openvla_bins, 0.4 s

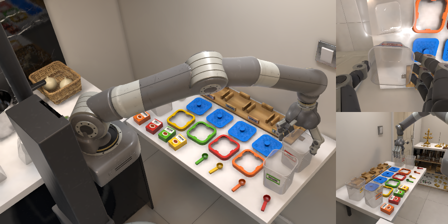R 488 105 1379, 11 73 67, -61 -49 63, 95, tips 0 -63 176, 30 56 178, 0 56 178, -30 56 178. Camera 1193, -11 -73 -67

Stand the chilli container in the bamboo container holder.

75 83 152 128 126 125 136 128 128 128 128 128 128 128 128 128 128 128 128
